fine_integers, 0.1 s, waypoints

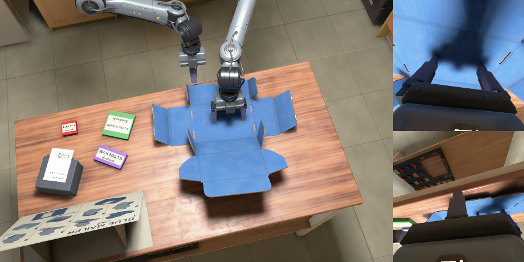R 275 -69 26, 41 -6 -91, 15 99 0, 0. L 462 13 18, 24 -4 -97, 15 99 0, 93. Base. Camera 1029 -225 1343, -38 8 -92, 25 97 -2
27481,-6869,2607,2051,27072,-428,0,46234,1345,1755,2237,28900,-272,9344,0,0,0

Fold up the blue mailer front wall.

27276,-6678,2321,2098,26978,-504,0,45845,1431,155,2273,28922,-284,9352,-16,39,0
